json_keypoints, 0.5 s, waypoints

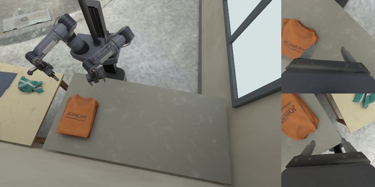R 465 -187 1111, 1 0 -100, -53 -85 0, 90. L 471 172 1112, 0 -1 -100, -46 89 -1, 90. Base. Camera 913 522 2069, -38 -1 -92, -12 99 4
{"right": {"points": [464.0, -187.2, 1231.0, 494.6, -141.0, 1111.3, 436.1, -233.8, 1110.8]}, "left": {"points": [470.1, 172.6, 1231.9, 445.5, 220.8, 1111.5, 495.7, 123.1, 1112.3]}, "base": [0.0, 0.0, 0.000]}

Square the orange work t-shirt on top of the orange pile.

{"right": {"points": [463.4, -187.1, 1230.8, 493.6, -141.3, 1110.8, 434.7, -233.9, 1110.8]}, "left": {"points": [469.2, 173.2, 1232.3, 443.8, 221.0, 1112.0, 494.4, 123.5, 1112.7]}}
